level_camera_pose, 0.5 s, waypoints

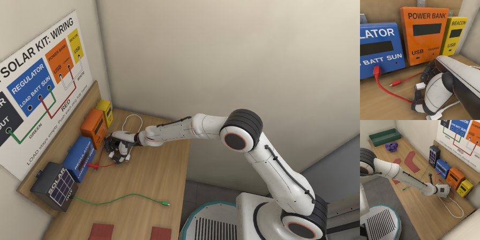R -211 892 476, -41 83 -37, -68 -1 73, 22, tips 24 36 154, 24 97 156, 9 62 105, -14 57 94, -30 55 85. Camera 892, 12 75 65, 99 -16 0
R447723369459583463432499573022t500500500i500500500m500500500r500500500l500500500

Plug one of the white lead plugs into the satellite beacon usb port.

R447723369459583463432499573012t500506500i501491500
